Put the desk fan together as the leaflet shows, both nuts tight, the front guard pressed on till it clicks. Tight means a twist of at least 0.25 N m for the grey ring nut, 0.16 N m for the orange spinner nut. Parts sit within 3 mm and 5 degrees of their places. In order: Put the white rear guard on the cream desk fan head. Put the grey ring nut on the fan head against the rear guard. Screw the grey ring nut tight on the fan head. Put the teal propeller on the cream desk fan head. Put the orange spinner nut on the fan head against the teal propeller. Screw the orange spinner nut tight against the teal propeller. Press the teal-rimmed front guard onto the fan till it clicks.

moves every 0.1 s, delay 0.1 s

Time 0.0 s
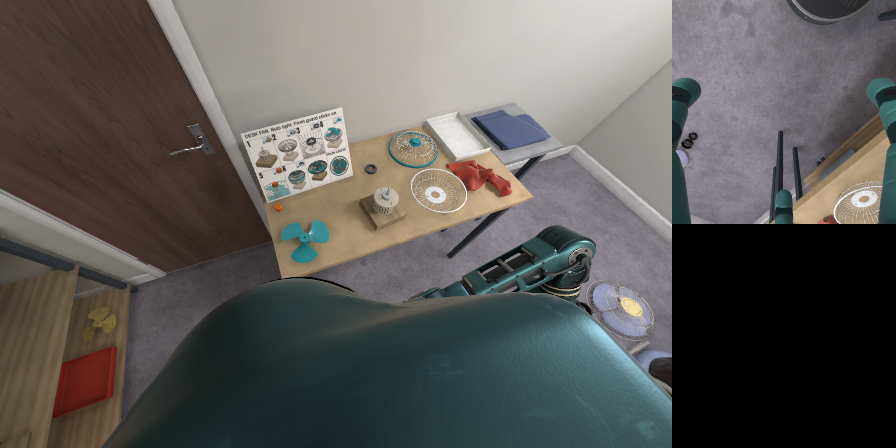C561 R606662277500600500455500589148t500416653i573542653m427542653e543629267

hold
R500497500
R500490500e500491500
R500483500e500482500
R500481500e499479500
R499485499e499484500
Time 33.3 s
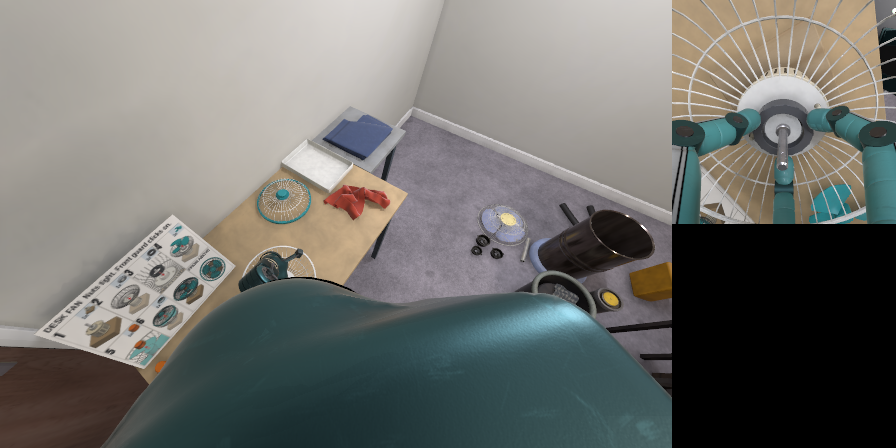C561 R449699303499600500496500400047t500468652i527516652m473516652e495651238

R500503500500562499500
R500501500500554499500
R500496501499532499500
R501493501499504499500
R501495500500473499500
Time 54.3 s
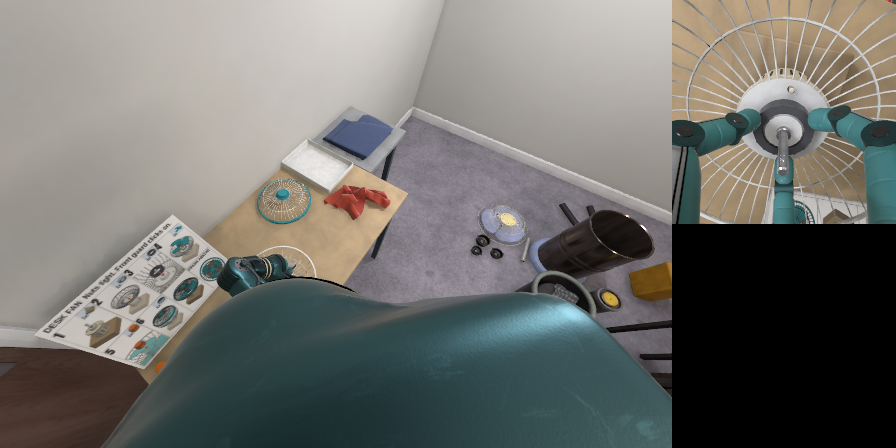C561 R449699303500600501424501435048t500468652i528516652m472516653e486651247

R500497500500457500500
R501500499500444500500
R502499500500441501500
R501499500500443501500
R500500501501447501500
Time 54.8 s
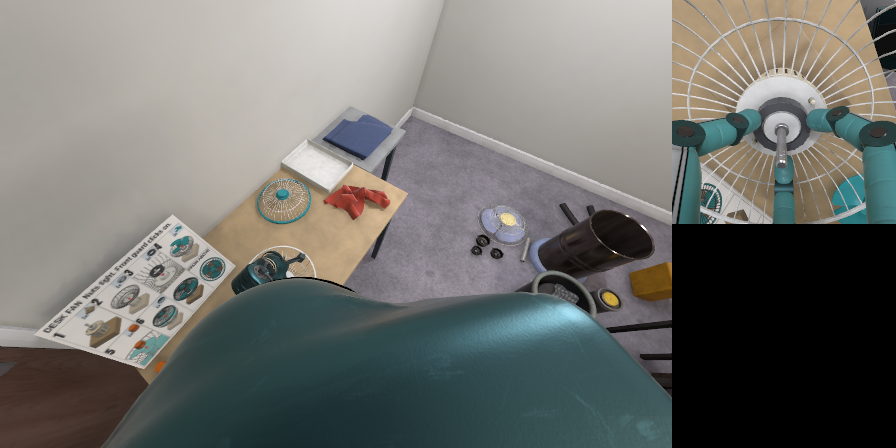C561 R449698303500600499487499401047t500468652i527516652m472516653e493651240

R499502501501459501500
R500507501501479501500
R500509500500503501500
R500506499500528500500
R500504499500545500500
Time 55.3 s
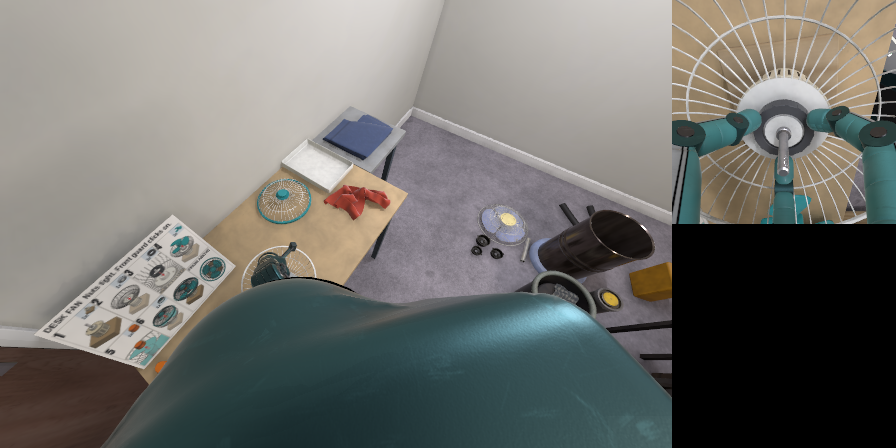C561 R449700303499600500540500408046t500469652i527516652m472516653e496650235

R500504500500554499500
R500503500499560499500i500500501
R500503500500562499500
R500502500500558499500
R501497500500537499500
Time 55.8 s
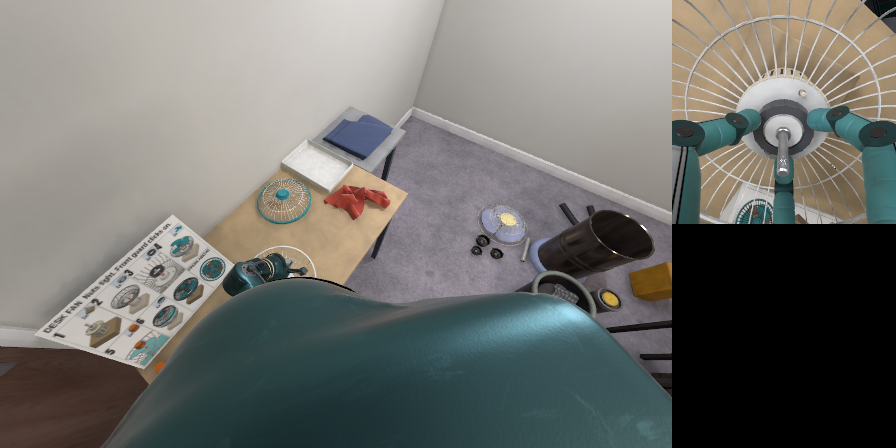C561 R449700303499600501439500421047t500468652i528516653m472516652e489651244

R501493501500511499500
R500494501500478499500
R500497500499453500500
R501500499499442500500
R501500499501441500500
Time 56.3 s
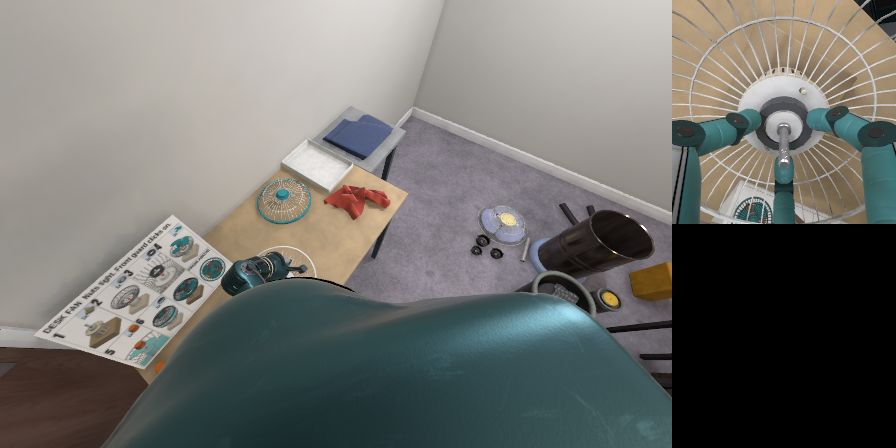C561 R449698303500600499460499408047t500468652i527516653m472516653e489651244

R501500500501444501500
R500500501500448501500
R499502501501463501500
R500508501501483501500
R501509500500508501500
